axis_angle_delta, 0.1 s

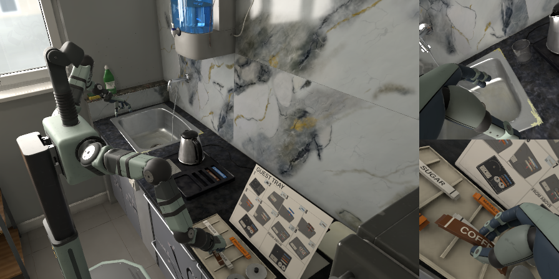R 338 -567 888, 2 20 -98, 99 -10 0, 18, tips 13 24 105, 18 54 106, 3 56 105, -8 34 55. L 435 426 1095, 4 -36 -93, -99 -10 -1, 80, tips 12 7 104, 20 -86 105, 5 -86 105, -9 -34 55. Base. Camera -200 -1294 1928, 51 70 -50, 80 -60 -3

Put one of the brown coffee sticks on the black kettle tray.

right position: 2.8 3.0 1.1; rotation: 0.39 0.79 0.48 0.1; gripper: 1.7; thumb: 0.0 0.1 0.0; index: 0.0 0.0 0.0; middle: 0.0 0.0 0.0; ring: 0.0 0.0 0.1
left position: 0.0 0.0 0.0; gripper: 8.0; thumb: 0.0 0.1 0.0; index: 0.0 0.1 0.0; middle: 0.0 0.0 0.0; ring: 0.0 0.0 0.0
base: 0.0 0.0 0.0
